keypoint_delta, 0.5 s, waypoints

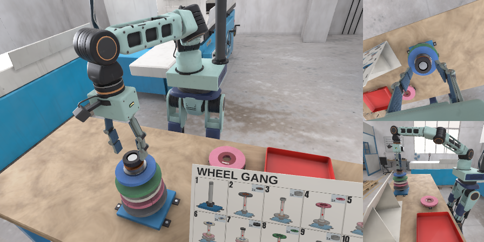R -180 397 431, -1 100 0, -92 0 39, 73. Base. Camera 662, -6 59 81, 100 9 0

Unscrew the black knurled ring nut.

R501524500462500515536501484
